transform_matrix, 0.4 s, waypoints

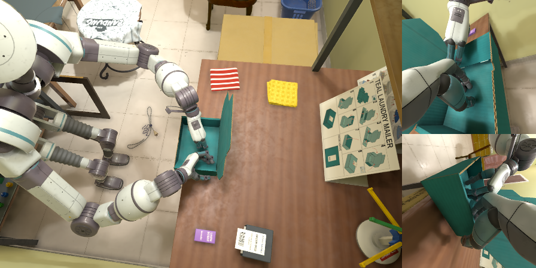R 806 -136 816, 71 3 -71, -3 100 1, 52, tips 21 22 153, 30 94 155, 6 94 155. L 743 16 784, 9 4 -100, -49 87 -1, 24, tips 21 -36 153, 30 -80 154, 6 -80 154. Base. Camera 849 -447 1881, -8 41 -91, 99 12 -3
right matrix: -0.707 -0.028 0.707 0.806 -0.011 1.000 0.028 -0.136 -0.708 0.012 -0.706 0.816; gripper: 0.052; thumb: 0.021 0.022 0.153; index: 0.030 0.094 0.155; middle: 0.006 0.094 0.155
left matrix: -0.867 -0.491 0.085 0.743 -0.490 0.871 0.036 0.016 -0.092 -0.011 -0.996 0.784; gripper: 0.024; thumb: 0.021 -0.036 0.153; index: 0.030 -0.080 0.154; middle: 0.006 -0.080 0.154
base: 0.000 0.000 0.000

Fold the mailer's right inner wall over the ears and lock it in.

right matrix: -0.747 -0.027 0.664 0.808 -0.029 1.000 0.008 -0.138 -0.664 -0.013 -0.747 0.809; gripper: 0.048; thumb: 0.021 0.025 0.153; index: 0.030 0.095 0.155; middle: 0.006 0.090 0.155
left matrix: -0.866 -0.494 0.080 0.744 -0.492 0.870 0.046 0.015 -0.092 0.000 -0.996 0.769; gripper: 0.035; thumb: 0.022 -0.031 0.154; index: 0.030 -0.094 0.157; middle: 0.006 -0.081 0.155
